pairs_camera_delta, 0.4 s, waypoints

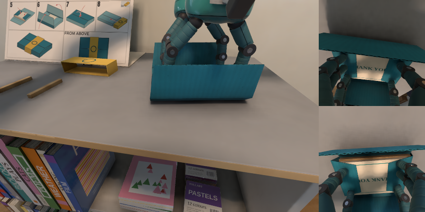R 78 -56 277, -2 77 63, -100 -1 -3, 103, tips 0 -61 145, 12 60 147, -12 59 147. L 75 -93 337, 0 97 23, 99 -2 10, 103, tips 0 61 145, 12 -60 147, -12 -59 147. Base. Head 11 32. Camera 191, 0 -85 -52

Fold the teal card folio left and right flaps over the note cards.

R: position x=+0 y=+5 z=+3 rotation rx=+0.0 ry=+0.1 rz=+0.1 grip=-1 index index_x=+0 index_y=-1 index_z=+0 middle middle_x=+0 middle_y=+0 middle_z=+0 | L: position x=-1 y=+3 z=+2 rotation rx=-0.1 ry=-0.1 rz=+0.2 grip=-4 thumb thumb_x=+0 thumb_y=-4 thumb_z=+1 index index_x=+0 index_y=+3 index_z=+0 middle middle_x=+0 middle_y=+4 middle_z=+0 | base forward=+0 left=+0 turn_left=+0.0
